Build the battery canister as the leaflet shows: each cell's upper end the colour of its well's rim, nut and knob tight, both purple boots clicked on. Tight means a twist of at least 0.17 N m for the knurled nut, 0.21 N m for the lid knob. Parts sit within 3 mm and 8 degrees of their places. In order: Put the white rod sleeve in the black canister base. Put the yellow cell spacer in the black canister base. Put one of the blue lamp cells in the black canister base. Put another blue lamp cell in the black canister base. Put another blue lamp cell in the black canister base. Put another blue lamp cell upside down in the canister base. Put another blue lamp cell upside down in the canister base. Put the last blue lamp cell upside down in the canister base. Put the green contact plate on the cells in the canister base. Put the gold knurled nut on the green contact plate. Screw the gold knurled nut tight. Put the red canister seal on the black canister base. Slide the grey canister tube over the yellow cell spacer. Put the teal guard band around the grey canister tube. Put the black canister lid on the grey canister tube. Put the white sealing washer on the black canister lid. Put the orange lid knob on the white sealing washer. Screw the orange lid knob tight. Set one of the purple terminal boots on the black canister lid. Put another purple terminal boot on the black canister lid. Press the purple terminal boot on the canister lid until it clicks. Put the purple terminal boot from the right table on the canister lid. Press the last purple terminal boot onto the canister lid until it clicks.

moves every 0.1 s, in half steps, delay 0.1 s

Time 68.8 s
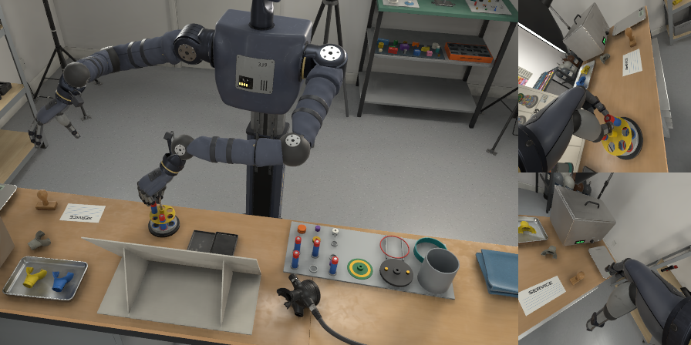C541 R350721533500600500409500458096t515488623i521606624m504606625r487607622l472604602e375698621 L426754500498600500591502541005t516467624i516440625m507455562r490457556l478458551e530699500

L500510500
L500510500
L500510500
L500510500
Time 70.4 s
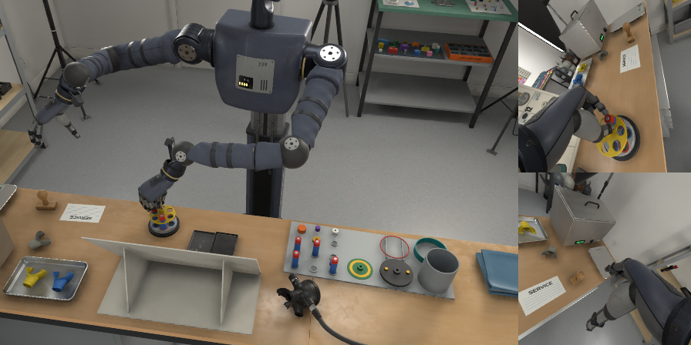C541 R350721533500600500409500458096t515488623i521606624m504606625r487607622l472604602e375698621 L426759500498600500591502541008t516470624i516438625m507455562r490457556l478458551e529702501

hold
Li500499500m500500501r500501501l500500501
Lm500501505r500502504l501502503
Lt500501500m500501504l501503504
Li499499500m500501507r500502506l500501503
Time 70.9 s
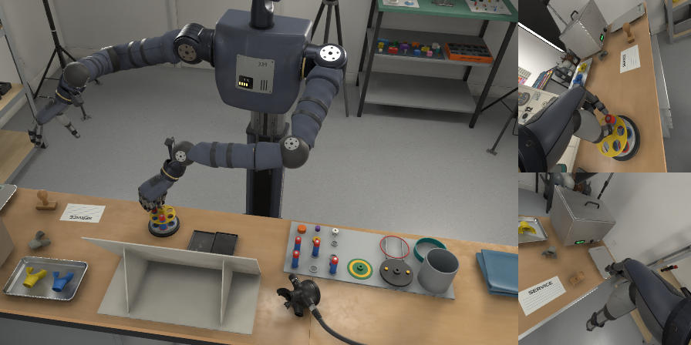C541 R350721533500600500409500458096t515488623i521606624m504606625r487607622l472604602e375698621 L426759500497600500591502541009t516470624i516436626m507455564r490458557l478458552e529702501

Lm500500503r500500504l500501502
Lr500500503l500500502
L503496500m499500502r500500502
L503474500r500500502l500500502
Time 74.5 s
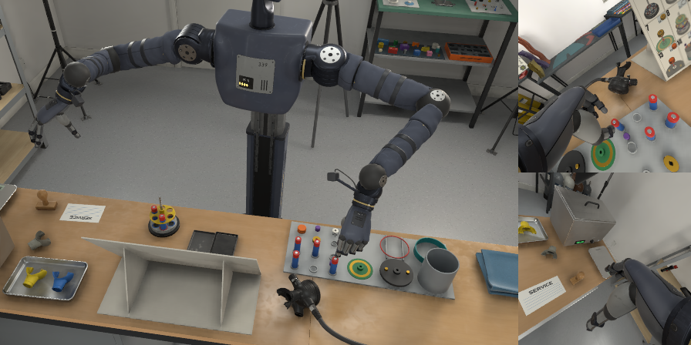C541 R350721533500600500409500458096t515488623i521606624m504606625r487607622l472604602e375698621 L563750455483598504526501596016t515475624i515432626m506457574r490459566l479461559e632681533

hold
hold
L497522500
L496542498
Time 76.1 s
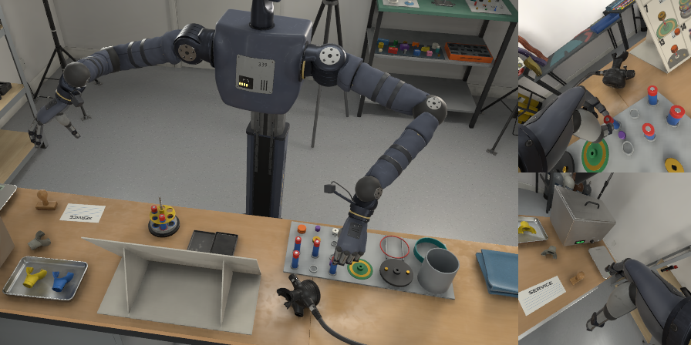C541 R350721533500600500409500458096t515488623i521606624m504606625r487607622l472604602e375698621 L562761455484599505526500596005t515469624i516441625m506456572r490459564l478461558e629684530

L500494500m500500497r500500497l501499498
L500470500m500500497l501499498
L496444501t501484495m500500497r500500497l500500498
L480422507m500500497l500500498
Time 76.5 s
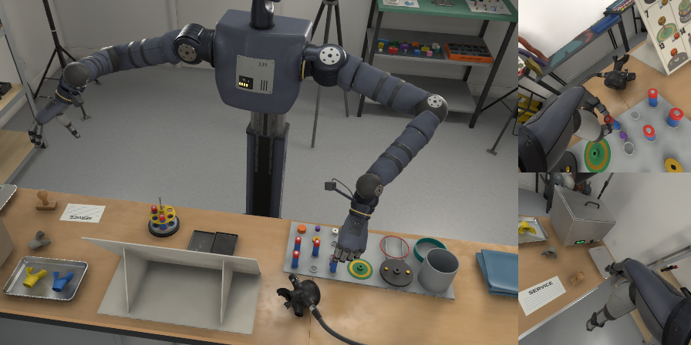C541 R350721533500600500409500458096t515488623i521606624m504606625r487607622l472604602e375698621 L562757455484599504526500596005t515468624i517441626m506456568r490459561l479460555e630684530

L461418516
L432446526501500501500t502484495m500500497r500499497l500499498
L406478533e477508462
L396496537
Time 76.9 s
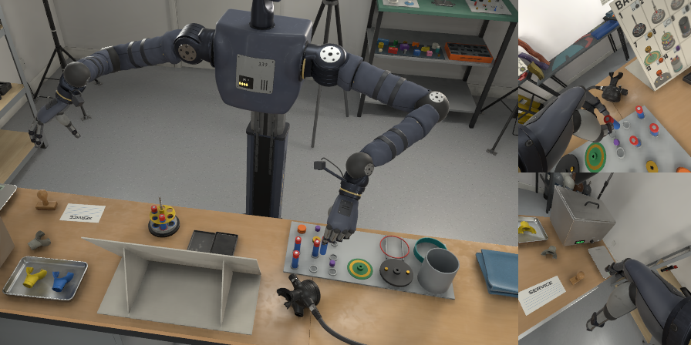C541 R350721533500600500409500458096t515488623i521606624m504606625r487607622l472604602e375698621 L551743459483598505526500597005t515468624i517441626m506456565r490459558l479459552e630681530

L396500537m500499498r499499499l500499499
L397502538
L397502538
L397504538
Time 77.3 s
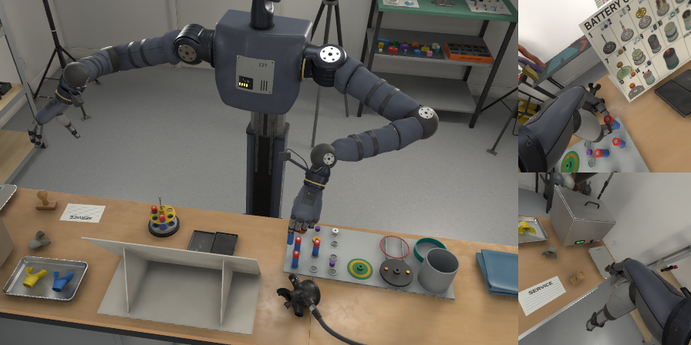C541 R350721533500600500409500458096t515488623i521606624m504606625r487607622l472604602e375698621 L528743468483598505526500597005t515468624i517441626m506455563r490458556l478458551e621687518

L397504538e424530442
L397502538e415528444
L397500538e406530449
L397502538e401530455
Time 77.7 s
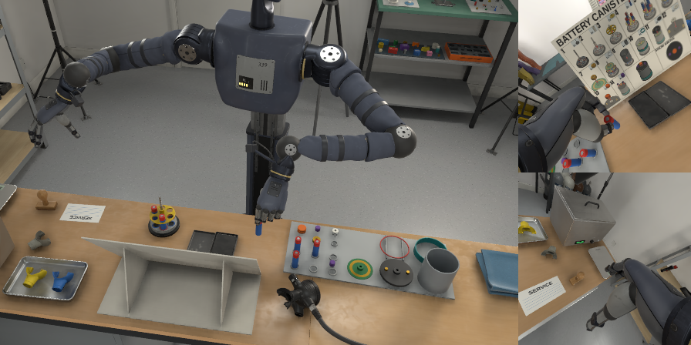C541 R350721533500600500409500458096t515488623i521606624m504606625r487607622l472604602e375698621 L505744476483598505526500597005t515468624i517441626m506455563r490458556l478458551e604694506

L399502540e396526462
L399502540e394522469
L397502538e391520477
L397502538e388518485
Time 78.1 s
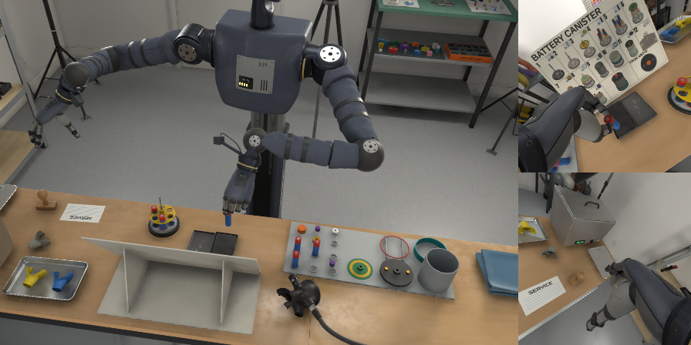C541 R350721533500600500409500458096t515488623i521606624m504606625r487607622l472604602e375698621 L482744485483598505526500597005t515468624i517441626m506455563r490458556l478458551e581700497

L397502538e390516494
L397502538t503483494r500499499e391512501
L399502540e392508508
L400502538e396504515
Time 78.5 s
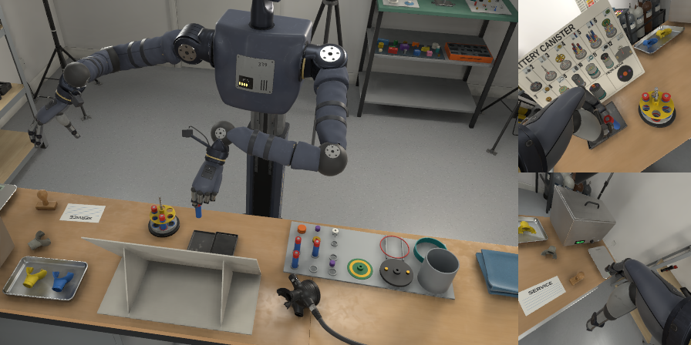C541 R350721533500600500409500458096t515488623i521606624m504606625r487607622l472604602e375698621 L459745494483598505526499596005t516468624i517441626m506455563r490458556l478458551e555703496

L403500536e400502523
L422500530e421502523
L446502521e447500518
L474500510
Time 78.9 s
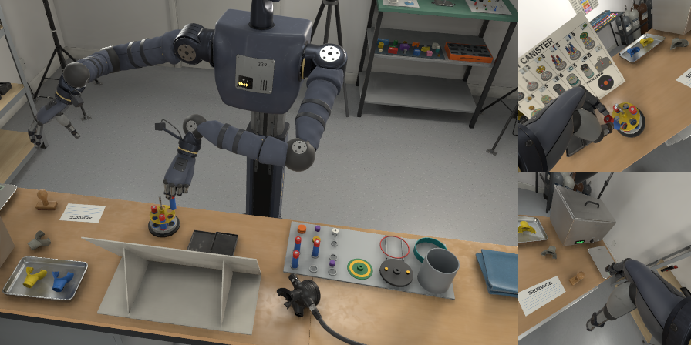C541 R350721533500600500409500458096t515488623i521606624m504606625r487607622l472604602e375698621 L440745501484599505526499597005t516468624i517441626m506455563r490457556l478458551e534704500

hold
L503500500
hold
hold
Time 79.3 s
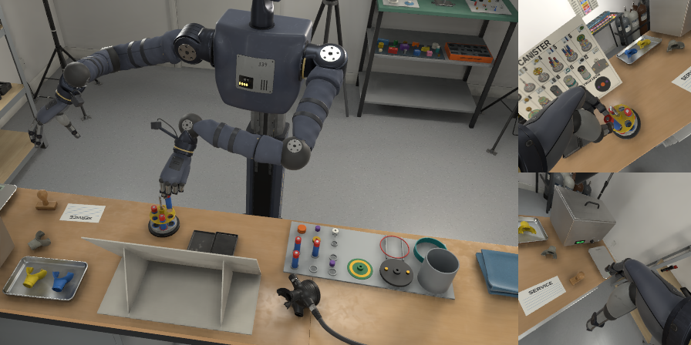C541 R350721533500600500409500458096t515488623i521606624m504606625r487607622l472604602e375698621 L438745502483598505526500597005t516468624i517441626m506455563r490457556l478458551e530704501

hold
hold
L503506500
L503510500499500501500
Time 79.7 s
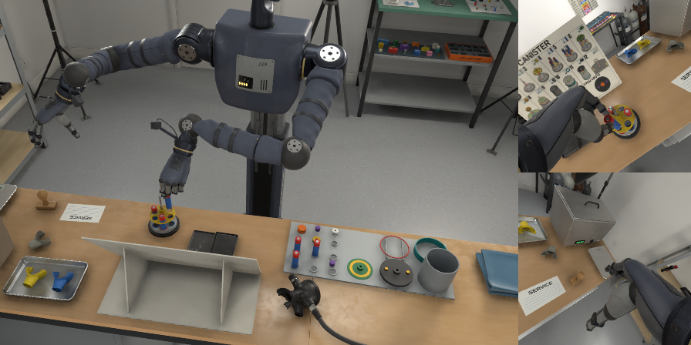C541 R350721533500600500409500458096t515488623i521606624m504606625r487607622l472604602e375698621 L437745502483598505526500596005t516468624i517441626m506455563r490457556l478458551e530704501

L501510501
L501508501
L500510500
L500510500
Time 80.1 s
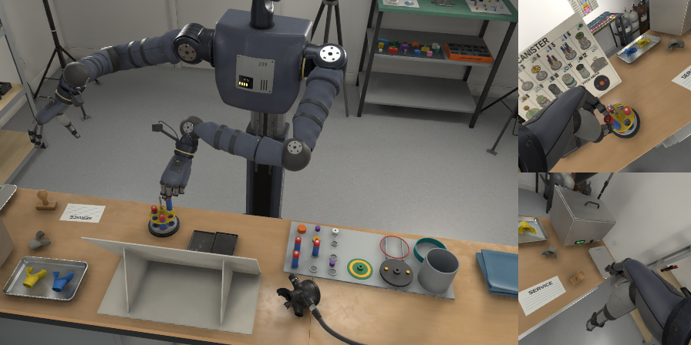C541 R350721533500600500409500458096t515488623i521606624m504606625r487607622l472604602e375698621 L438748502483598504526501596005t516468624i517441626m506455563r490457556l478458551e531705502

L500510500t502484495i502518493
L500510500
L500510500
L503510500
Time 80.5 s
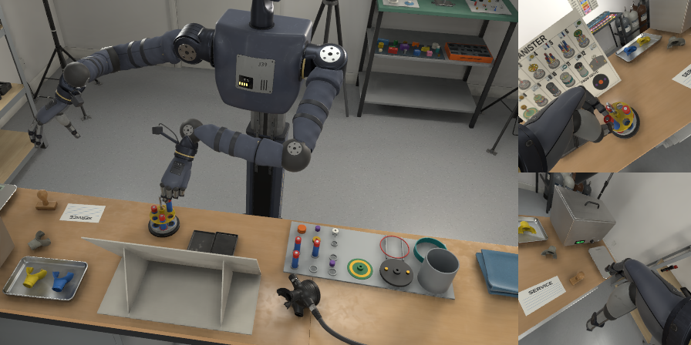C541 R350721533500600500409500458096t515488623i521606624m504606625r487607622l472604602e375698621 L438750502482598504526501596005t517468624i516441626m506455563r490457556l478458551e531706502

L503510500
L501510499
L500510500
L500510500
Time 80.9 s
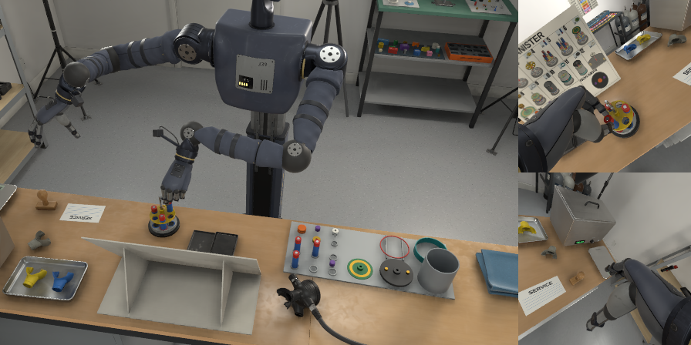C541 R350721533500600500409500458096t515488623i521606624m504606625r487607622l472604602e375698621 L438753502483598504526501597005t517468624i516441626m506455563r490457556l478458551e531707503

L500508500
L500508500t500484495
L500510500
L500510500
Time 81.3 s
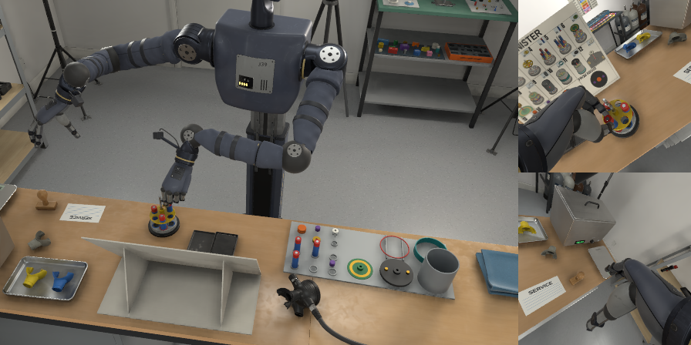C541 R350721533500600500409500458096t515488623i521606624m504606625r487607622l472604602e375698621 L438755502482598504526501596005t516468624i516441626m506455563r490457556l478458551e532708503

L503510500
L503510500
L500510500
L500510500
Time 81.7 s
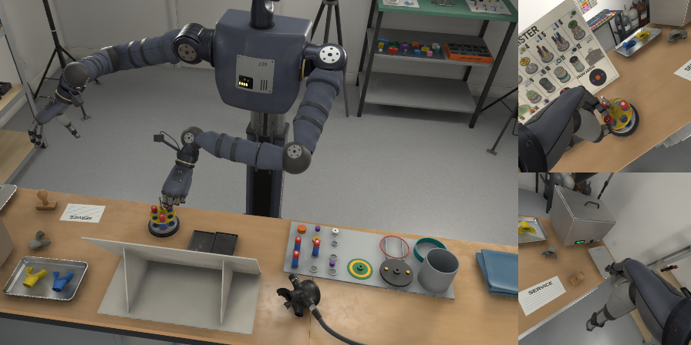C541 R350721533500600500409500458096t515488623i521606624m504606625r487607622l472604602e375698621 L438757502483598504526500597005t516468624i516441626m506455563r490457556l478458551e532710504

L500510500e499498499
L500508500
hold
hold
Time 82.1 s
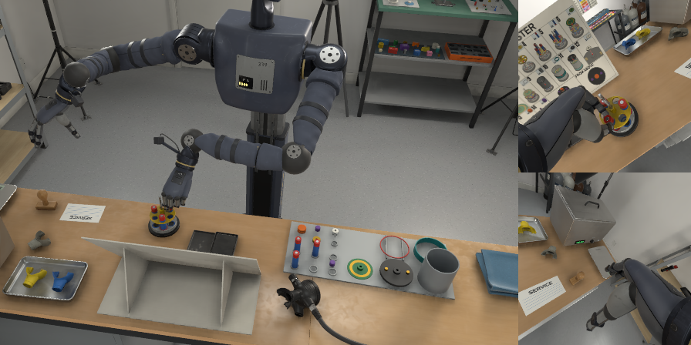C541 R350721533500600500409500458096t515488623i521606624m504606625r487607622l472604602e375698621 L438759502483598504526501596005t516468624i516441626m506455563r490457556l478458551e532710504

hold
Lt500492498i501509497
Lt501500500i500501500
Lt500501500i500498500
Lt500502500i500497500
Lt500503500i500497500
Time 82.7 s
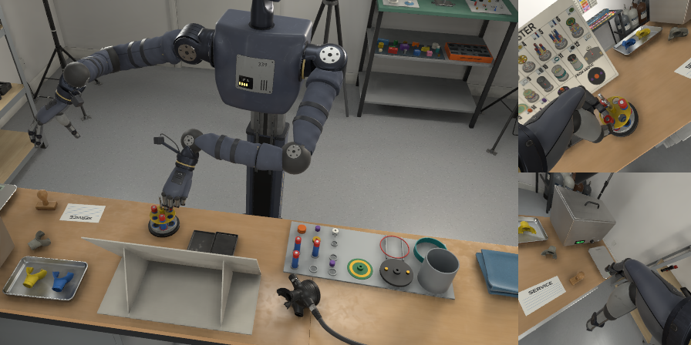C541 R350721533500600500409500458096t515488623i521606624m504606625r487607622l472604602e375698621 L438759502482598504526501596008t516470624i515440626m506455563r490457556l478458551e532710504

hold
Li499497500m500500501r500500501l500500501
L501500499499500499500t499499500m500500502r500501502l500500503
Lm500501507r500502506l501502505
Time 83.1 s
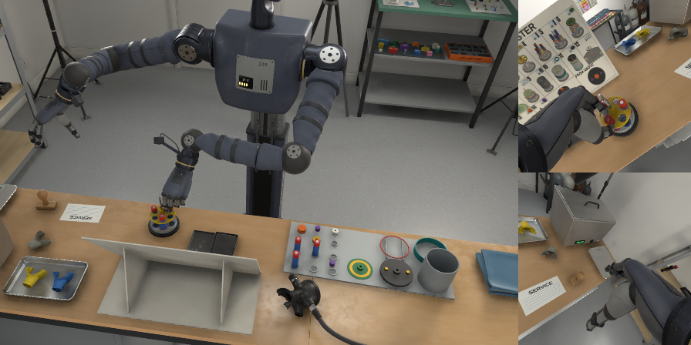C541 R350721533500600500409500458096t515488623i521606624m504606625r487607622l472604602e375698621 L438759502482598504526501596012t516473624i515436626m506455563r490457556l478458551e532710504

Li500500499m500501504r500501504l500501503
Lm500501507r500503504l501502504
Lm500500505r500501503
Ll501501503
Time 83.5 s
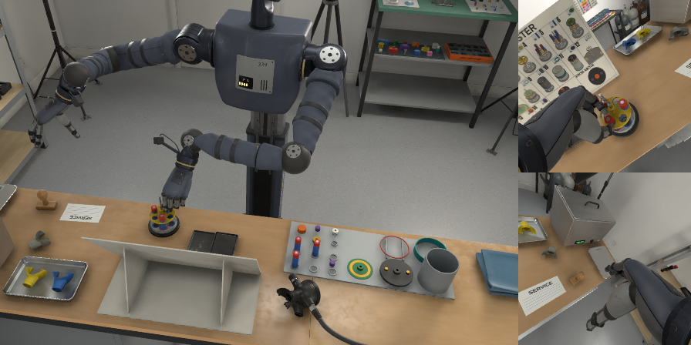C541 R350721533500600500409500458096t515488623i521606624m504606625r487607622l472604602e375698621 L438759502483599504526501596011t515472624i515435625m506457569r490459561l478460556e531710504

hold
Lr500500502
Lr500500501
hold
Rm500499500
Ri498500500m500485500r500492501l500499501
Ri496500500m500453485r500462496l502480507
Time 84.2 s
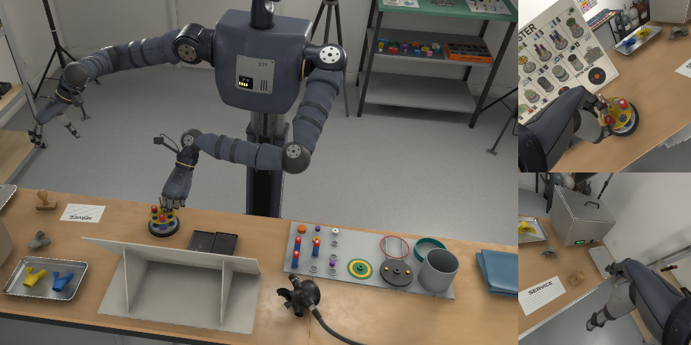C541 R350721533500600500409500458096t515488623i521606624m504606625r487607622l472604602e375698621 L438759502483599504526501596011t515472624i515435625m507456573r490460564l479461559e531710504

Ri495500500m501445465r502437471l505448498
Rm502458453r502446450l507437471
Ri498500500m502482464r502473451l505458452
Rr501495472
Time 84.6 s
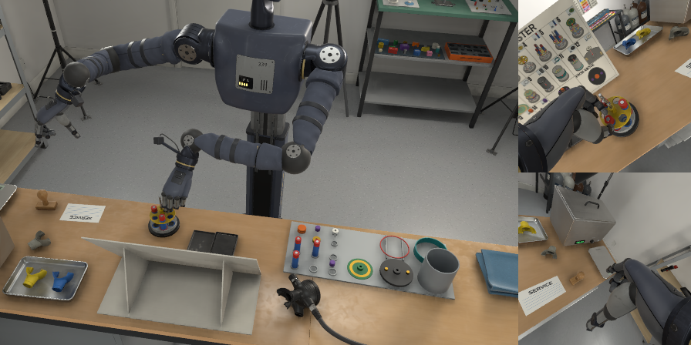C541 R350721533500600500409500458073t515488623i516605624m505549592r489545595l477552600e375698621 L438759502483599504526501596011t515472624i515435625m507456573r490460564l479461559e531710504

Rl500500482
hold
Rm500500499r500500499l501500498 L504486499
L513464496
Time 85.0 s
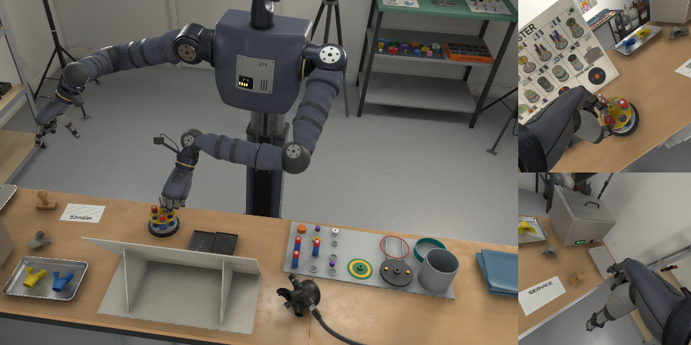C541 R350721533500600500409500458072t515488623i516605624m506544575r490540567l478538561e375698621 L438759502483598504526501596011t515472624i515435625m507456573r490460564l479461559e531710504

Rl500501499 L539460489500500497500t500503500i500496500m500500501r500499501
L575478481499500493500l500500501e558482472
L596492473498500491500i500497500m500500501
L602496470498500489500r500500501
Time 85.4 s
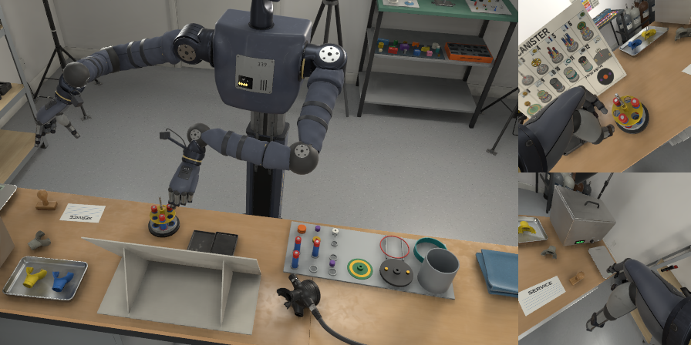C541 R350721533500600500409500458072t515488623i516606624m506544574r490540566l478539560e375698621 L447753499486599503526501597014t515474624i515433625m507456573r490460565l479461559e539707500

L604498472498500489500
L601498472498500489500e590482487
L601498472498500489500e588476491
L601498472498500489500e591476497
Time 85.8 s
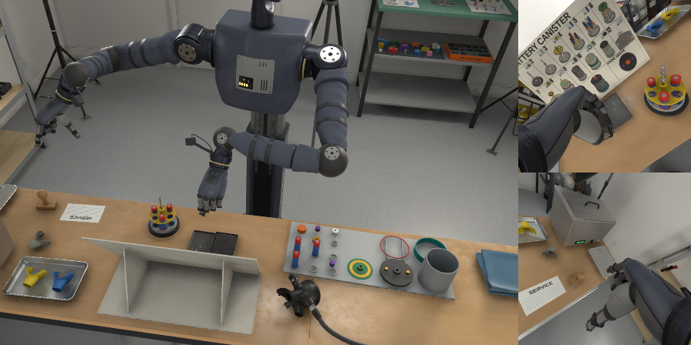C541 R350721533500600500409500458072t515488623i516606624m506544574r490540566l478539560e375698621 L470752493493600501526501597015t515474624i515432625m507456574r490460566l479461560e558704496

L601498472499500490500e592478504
L602498470499500490500e592476509
L602498470498500489500e591474515
L601498472498500489500e589474522
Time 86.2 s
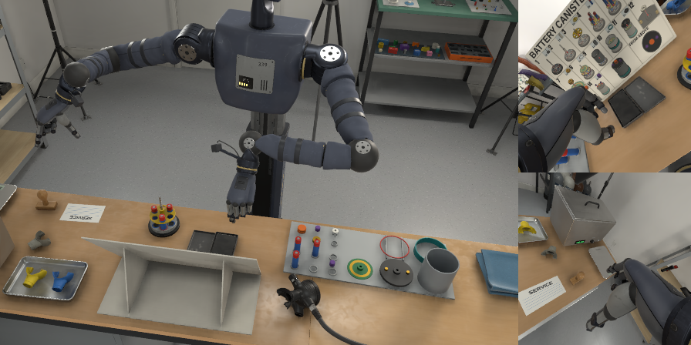C541 R350721533500600500409500458072t515488623i516606624m506544574r490540566l478539560e375698621 L493752486501600499526501597015t515474624i515432625m507456574r490460566l479461560e579699496

L601498472498500489500e586472527
L601498472498500489500e586470533
L601498472499500490500e581472540
L601498472499500490500e578474545
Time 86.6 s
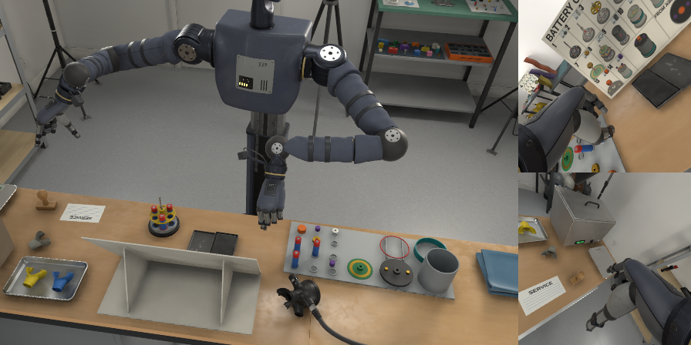C541 R350721533500600500409500458072t515488623i516606624m506544574r490540566l478539560e375698621 L516751479509600497526500596015t515474624i515432625m507456574r490460566l479461560e599693502

L588498475498500491500e564474542
L566498481497500494500
L540498488499500496500
hold
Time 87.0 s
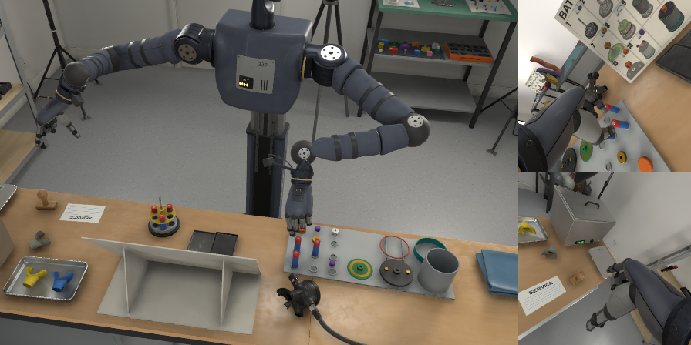C541 R350721533500600500409500458072t515488623i516606624m506544574r490540566l478539560e375698621 L535751474515599496527500596015t515474624i515432625m507456574r490460566l479461560e613687511

L501500499
hold
hold
hold
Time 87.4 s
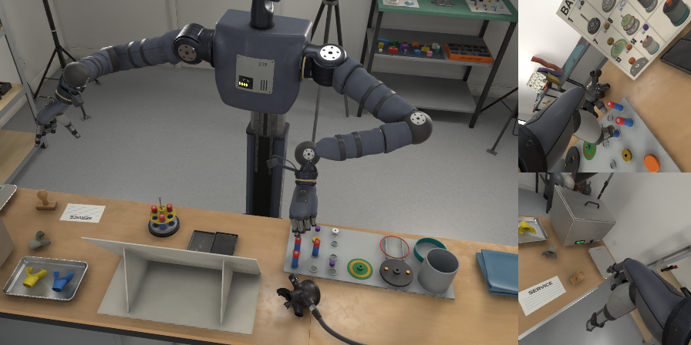C541 R350721533500600500409500458072t515488623i516606624m506544574r490540566l478539560e375698621 L537751473516599496527500596015t515474624i515432625m507456574r490460566l479461560e615687512

L500520500499500499500
L499538501
L499542501
L499538499t500496500i500503500
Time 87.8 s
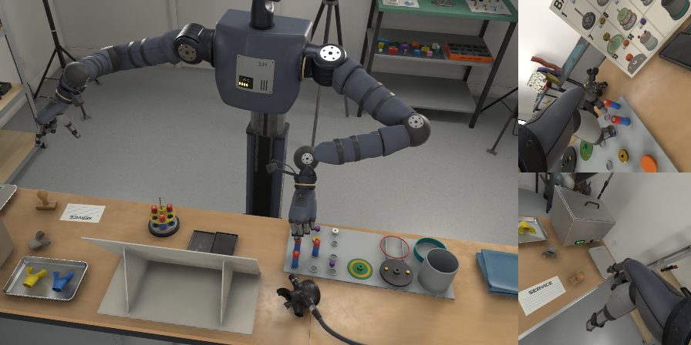C541 R350721533500600500409500458072t515488623i516606624m506544574r490540566l478539560e375698621 L537756473517598495526500596015t515474624i515432625m507456574r490460566l479461560e614689512

L500526500t500495500i500504500
L500512500t500495500
Lt500496500i500504500
Lt500496500i500504500
